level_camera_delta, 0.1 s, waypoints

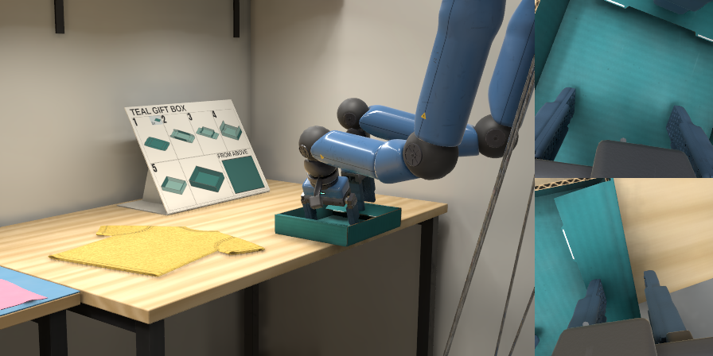R 236 361 1814, 16 96 22, 60 -27 76, 40. L 154 394 1716, 22 88 42, 89 0 -47, 93. Base. Camera 414, 0 17 99, 100 0 0

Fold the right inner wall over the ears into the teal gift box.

R502503504500500499499 L502510498500500500501 B500500500
